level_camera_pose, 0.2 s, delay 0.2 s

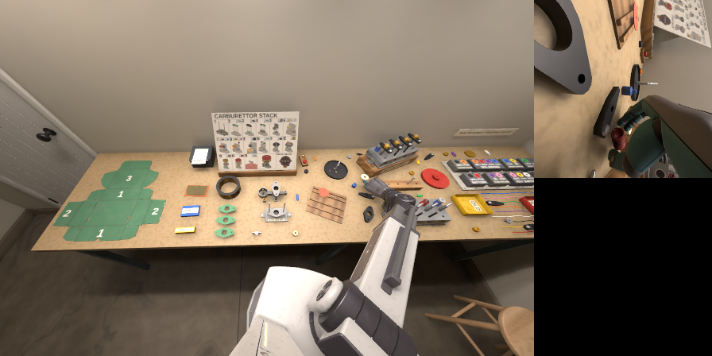R 566 810 510, 46 68 57, -77 -1 64, 40, tips 15 20 122, 23 75 123, 6 75 123, -9 32 79, -18 32 70. Base. Camera 1678, 0 82 58, 100 0 0
R642702378546568557423499564040t500500500i500500500m500500500r500500500l500500500 B500500500

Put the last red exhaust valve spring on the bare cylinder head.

R642702378546568557423499564024t500507500i500489500m500493500
